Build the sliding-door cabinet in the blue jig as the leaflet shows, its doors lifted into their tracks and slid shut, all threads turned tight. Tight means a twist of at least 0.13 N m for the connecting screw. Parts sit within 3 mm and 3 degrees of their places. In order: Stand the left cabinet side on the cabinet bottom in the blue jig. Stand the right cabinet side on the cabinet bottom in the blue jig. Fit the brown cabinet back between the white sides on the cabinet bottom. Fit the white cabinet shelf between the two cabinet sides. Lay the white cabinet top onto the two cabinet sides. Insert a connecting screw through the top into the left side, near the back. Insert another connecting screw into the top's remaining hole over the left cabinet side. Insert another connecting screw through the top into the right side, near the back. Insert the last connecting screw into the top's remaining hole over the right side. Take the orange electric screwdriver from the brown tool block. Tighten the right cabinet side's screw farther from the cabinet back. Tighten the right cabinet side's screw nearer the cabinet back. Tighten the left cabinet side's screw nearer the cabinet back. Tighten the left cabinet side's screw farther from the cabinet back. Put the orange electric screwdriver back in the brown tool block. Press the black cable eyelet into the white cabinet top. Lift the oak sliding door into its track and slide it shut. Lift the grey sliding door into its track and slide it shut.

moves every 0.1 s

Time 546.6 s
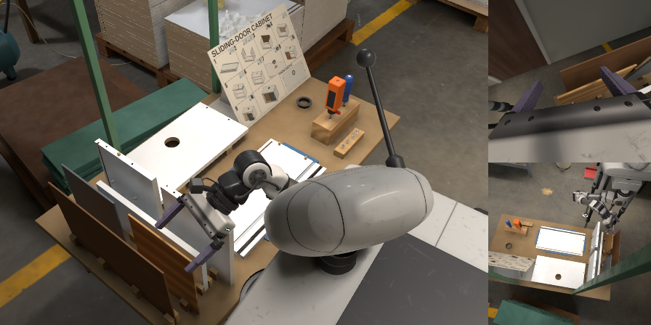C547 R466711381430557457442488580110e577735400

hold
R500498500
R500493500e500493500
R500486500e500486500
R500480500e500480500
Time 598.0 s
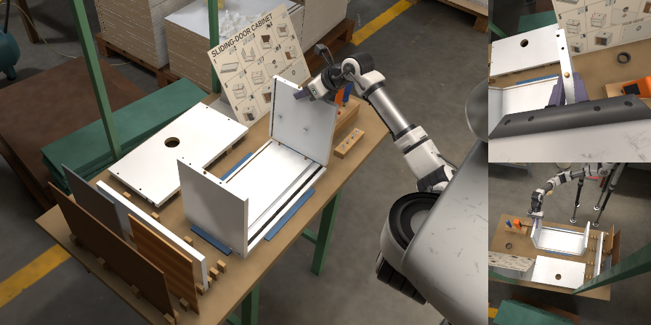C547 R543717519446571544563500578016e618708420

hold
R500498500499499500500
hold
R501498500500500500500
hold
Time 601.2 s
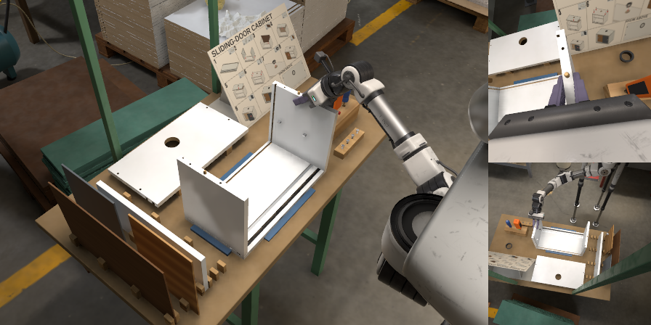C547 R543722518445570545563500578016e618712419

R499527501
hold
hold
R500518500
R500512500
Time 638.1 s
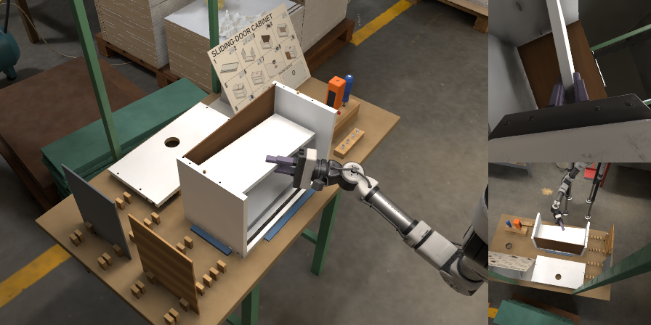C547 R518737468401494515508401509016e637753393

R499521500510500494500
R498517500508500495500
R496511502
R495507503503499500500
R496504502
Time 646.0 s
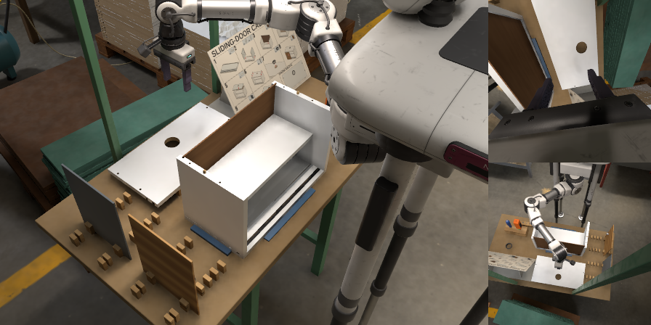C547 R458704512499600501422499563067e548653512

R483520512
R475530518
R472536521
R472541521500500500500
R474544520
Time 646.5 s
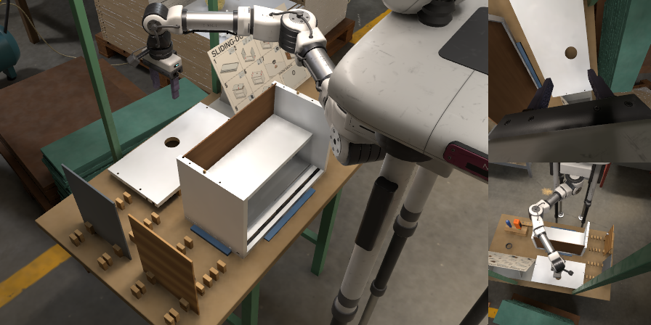C547 R446719520500600501422499563067e536662510

R477547516
R482549513
R487552510
R491553508
R492553506
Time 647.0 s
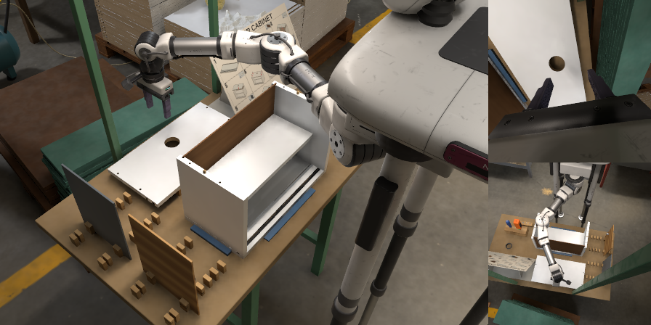C547 R438745527500600501422500563067e526676507

R493550505
R495541504
R496530503
R498515502
R499505501
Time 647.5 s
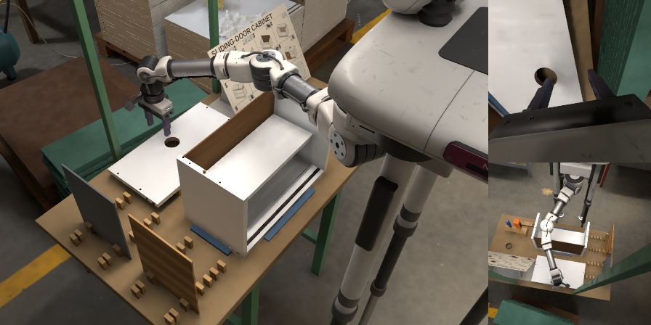C547 R435763529500600501422499563067e520685503

hold
hold
hold
R504510499
R507519498
R506525498
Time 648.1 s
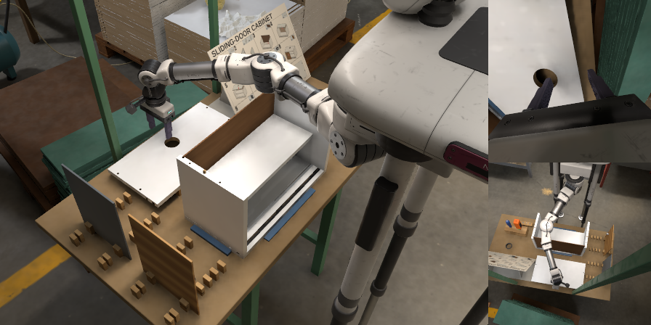C547 R437767529500600501422499563067e522687503

R502523499
R501522499
R501519500
R500512500
R500505500
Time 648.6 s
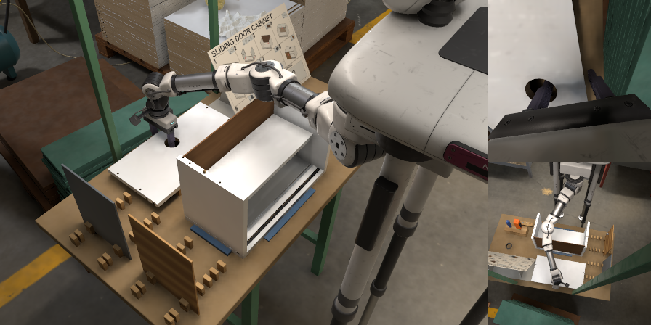C547 R437777528499600501422499563067e521692502

hold
R500500500500500500460
R500500500500500500460
R500500500499500500460
hold
R500499500500500500460
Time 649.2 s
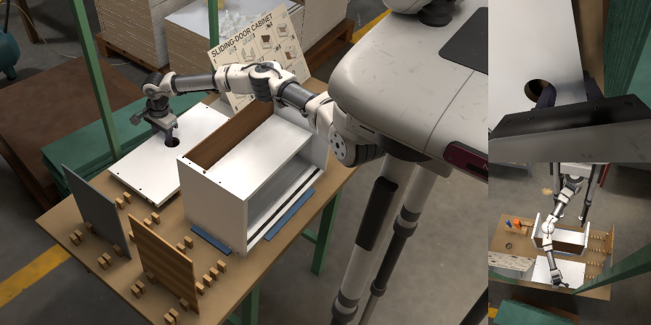C547 R437777528499600500422499563046e520693501

R500500500500500500460
R500500500500500500490
R500500500500500500490
R500500500500500500490
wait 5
R500486500
R500472500
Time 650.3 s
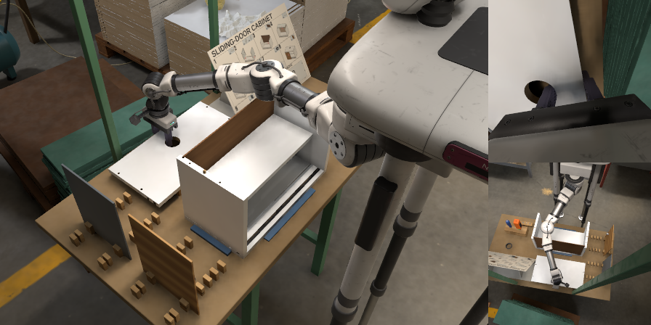C547 R437775528498600501422498563045e521692502

R502455500
R504445497
R504439497
R504438497
R505439497
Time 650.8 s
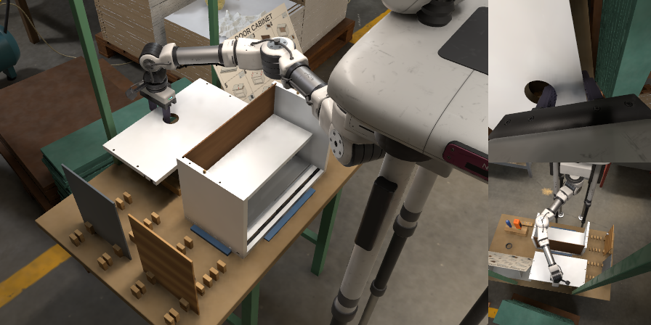C547 R439748528498600501422498563045e527678507

R505438497
R505438497
R505438497
R508440495
R512444492
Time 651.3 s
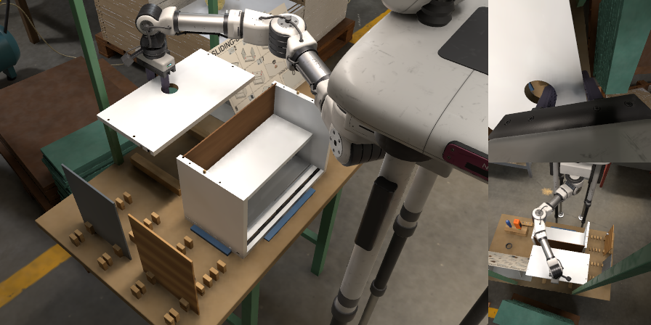C547 R442718526498600501422498563045e531663509

R526461485
R541479477e541490512
R551493473
R552497471
R552499471
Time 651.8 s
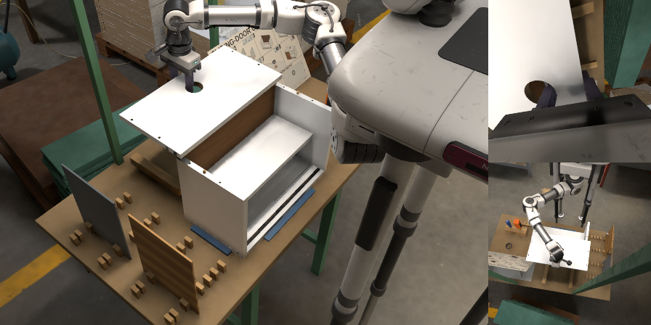C547 R463711513497600502422496563045e553657513

R552499470
R552499471
R551499471
R549499473
R545500474
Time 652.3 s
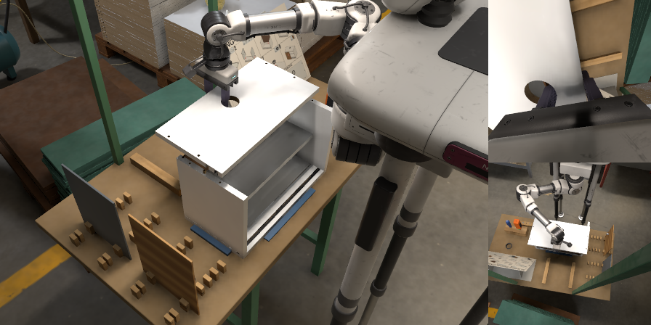C547 R488711499497600502422497563045e577655513

R535502478
R525505482
R518508485
R514508487
R509505491
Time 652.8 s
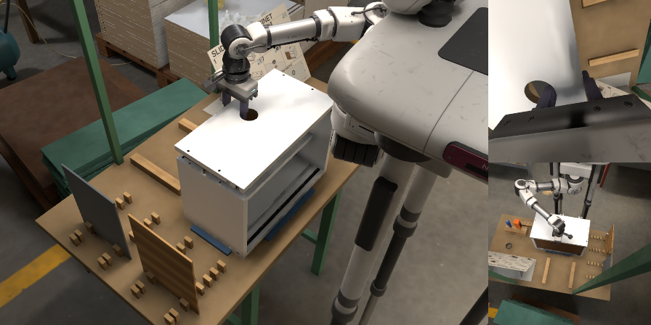C547 R499715490497600502422497563045e588656511

hold
hold
R500497500498500497500
hold
R501497499498500497500
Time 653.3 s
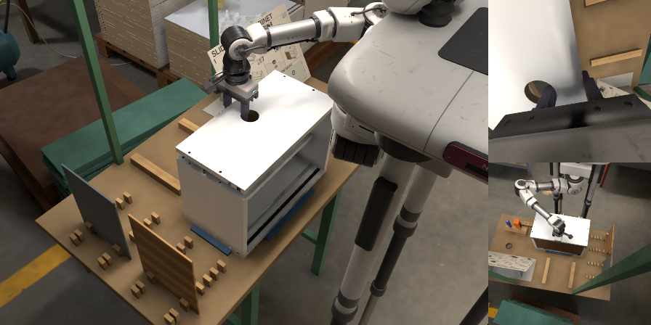C547 R499716490499600501422498563045e588657511

hold
hold
R501497500498500498500
hold
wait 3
R501498499
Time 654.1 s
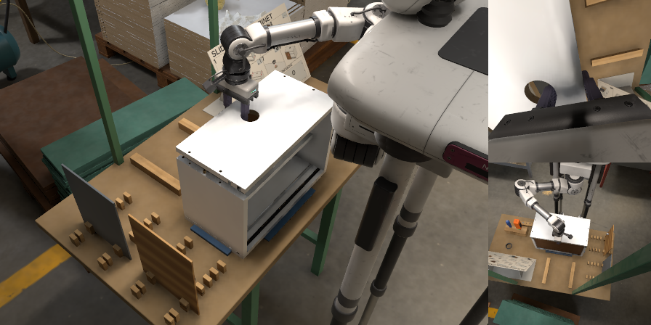C547 R499716490499600500422499563045e588657511

R502498498
hold
hold
hold
R500501500498500497500
R500505500
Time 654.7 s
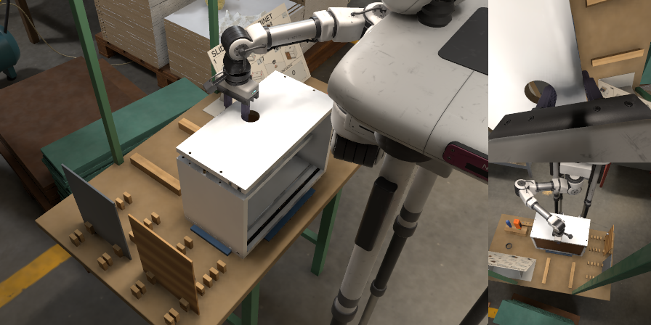C547 R499716490500600500422500563045e588657511

R500506500498500497500
R500504499
R501503499
R501503499
R501506500
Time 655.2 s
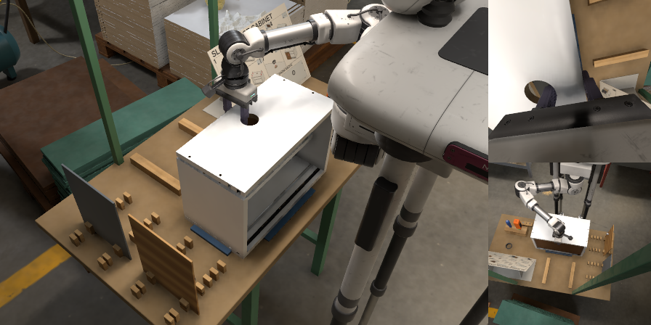C547 R499719490502600499422502563045e586658512

R500509500
R501506500
hold
hold
R501505500500500500519
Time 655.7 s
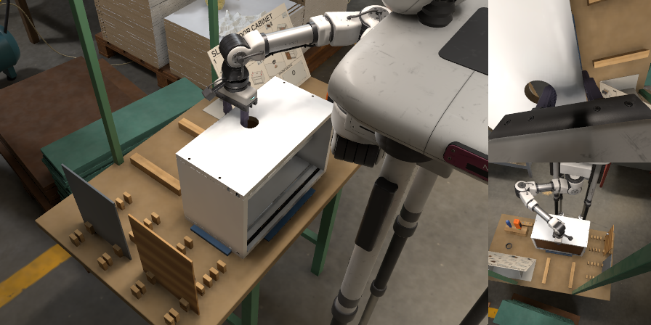C547 R499721490500600500422500563045e587659512

hold
hold
hold
hold
hold
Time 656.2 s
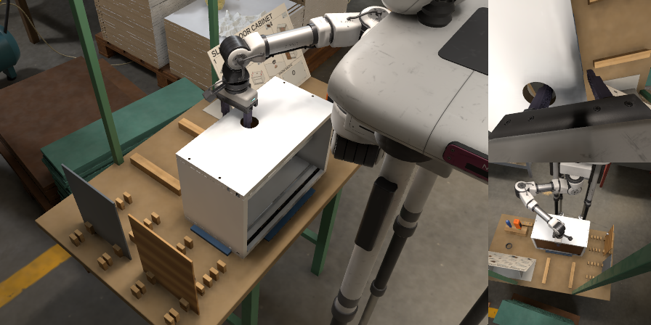C547 R499723490500600500422501563064e587660512

R500491500
R500477500
R502465502501498500500e503486497
R506460506502494500497
R510468511503489500500
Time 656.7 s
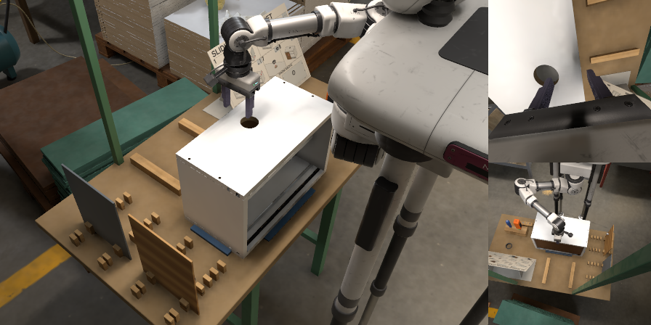C547 R501708491500600502419499559064e588654511

R514483516504484500500
R516495519505481500500
R517498520505480500493
R517498520505481501489
R517498520505481501500
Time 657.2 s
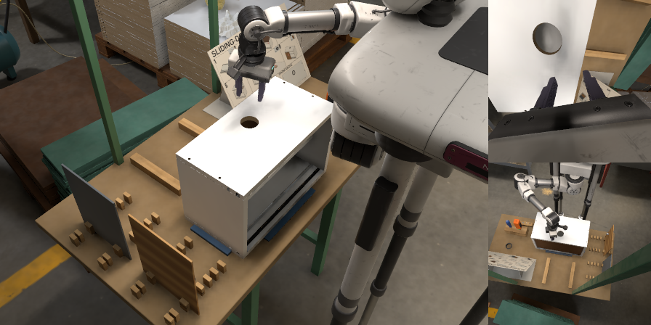C547 R509705501497599510404495529050e599655507

R516498520506481500496
R516498520506480500500
R516497520505480500496
R517497520505481500500
R516497520506481500496
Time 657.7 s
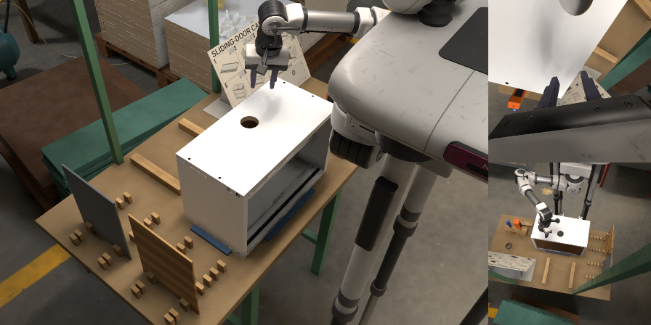C547 R518704511492598518400493494038e611659502

R516498519506480501500
R516498519505480501496
R517498519505481500500
R516497520506481500496
R516497520506480500500
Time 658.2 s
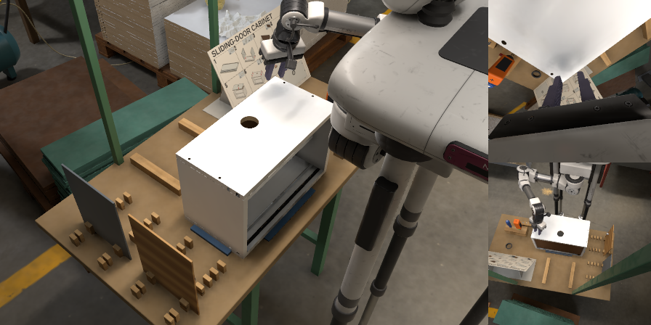C547 R526703521484596523409495460030e622664495

R516497519505481500496
R515498518505481500500
R513498516505483501500
R511499513504487501500
R507499508502492500500
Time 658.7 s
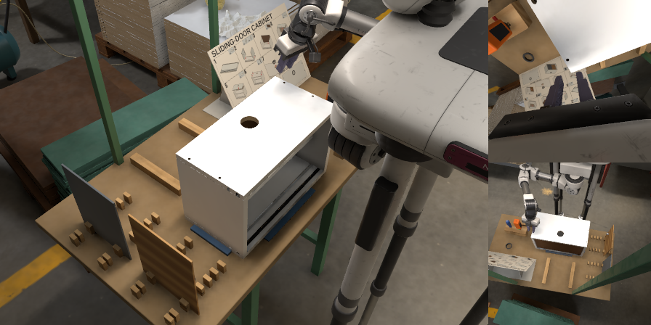C547 R533702529477594525424498435026e630670488

R503499503501496500500
R500500501501499500497
R500500500500500500497
R500500500500500499497
hold
